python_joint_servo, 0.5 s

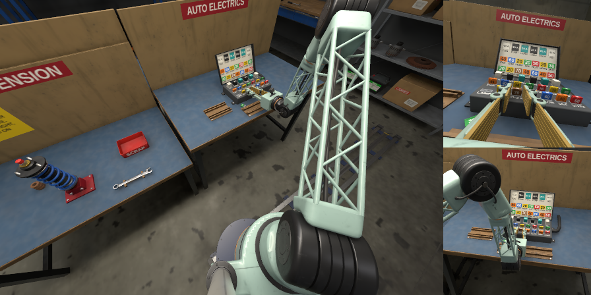R joints 21 63 107 129 74 7, 1000 -103 929, 87 46 -17, 47 -88 0, 33. Torso joints 166. Base. Camera 52 203 1584, 57 -5 -82, -9 -100 0
arm.servo_j([0.366, 1.107, 1.867, 2.259, 1.287, 0.127])
arm.gripper.move(0.033)
torso.move(0.166)
base.move(0.000, 0.000, 0.000)

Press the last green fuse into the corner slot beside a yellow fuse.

arm.servo_j([0.422, 1.035, 1.787, 1.884, 1.197, 0.513])
arm.gripper.move(0.044)
